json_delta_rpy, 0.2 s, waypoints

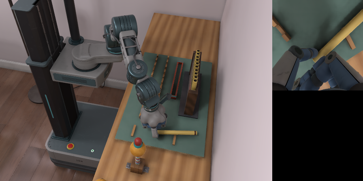R 493 -352 877, 17 3 -99, 18 -98 0, 12, tips 0 -12 158, -23 0 94, 0 19 159, 17 0 122. Base. Camera 552 -1054 1877, -14 67 -73, 98 21 1

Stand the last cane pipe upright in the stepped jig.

{"arm": {"grip": 0.00, "thumb": {"thumb_x": 0.0, "thumb_y": 7.7, "thumb_z": -4.7}, "index": {"index_x": -0.4, "index_y": 0.0, "index_z": 3.9}, "middle": {"middle_x": 0.0, "middle_y": -12.5, "middle_z": -5.9}, "ring": {"ring_x": 7.1, "ring_y": 0.0, "ring_z": -13.1}}}
